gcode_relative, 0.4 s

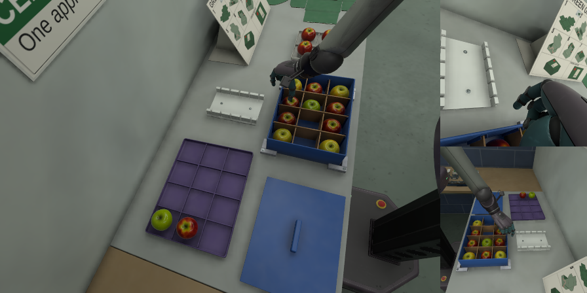R 517 -205 123, 2 -1 -100, 80 -60 2, 46, tips 15 5 125, 15 89 126, 6 43 73, -10 39 64, -21 39 59. Base. Camera 451 376 770, 27 -42 -87, -94 -33 -13

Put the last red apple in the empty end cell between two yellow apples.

G91 G1 X29.0 Y91.3 Z-0.6 A-0.2 B0.0 C5.3 S46.3
M100 (ring) 0.1 1.0 1.9
